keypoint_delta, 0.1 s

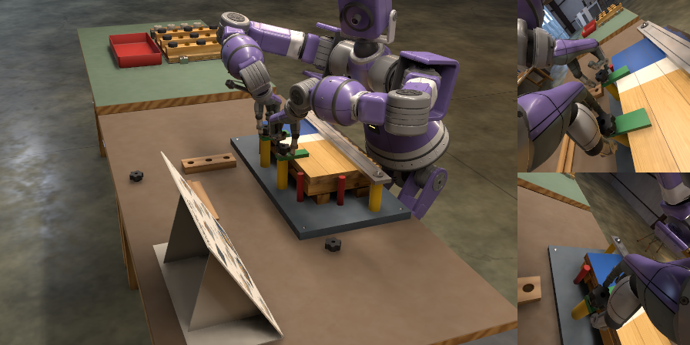R 22 686 1618, 0 100 0, 44 0 90, 34, tips 15 14 124, 16 82 126, 6 44 74, -10 40 66. L 79 686 1477, 0 100 0, 56 0 -83, 33, tips 15 -15 124, 13 -82 126, 6 -43 74, -10 -40 66. Base. Camera 847, 0 46 89, 100 0 0

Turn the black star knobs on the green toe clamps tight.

R501503508499500495503500503t500500500i499500500m500500500r500500500 L494503507497500503502500496t500501500i501500500m500500500r500500500 B500500500
